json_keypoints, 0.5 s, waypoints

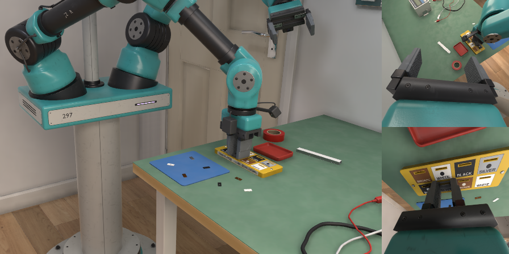R 693 83 26, 0 -1 -100, 100 2 0, 24. L 604 337 299, 76 -39 -52, -58 -77 -27, 94. Camera 1426 -602 442, -76 55 -34, 58 81 3
{"right": {"points": [692.3, 83.9, 145.5, 670.6, 82.6, 25.5, 714.7, 83.4, 25.6]}, "left": {"points": [512.6, 384.4, 361.3, 570.9, 293.6, 283.7, 637.0, 381.2, 314.6]}}

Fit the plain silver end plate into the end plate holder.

{"right": {"points": [688.9, 70.6, 175.4, 658.7, 76.2, 55.3, 720.5, 76.2, 55.7]}, "left": {"points": [512.7, 384.4, 361.3, 571.0, 293.6, 283.7, 637.0, 381.2, 314.5]}}
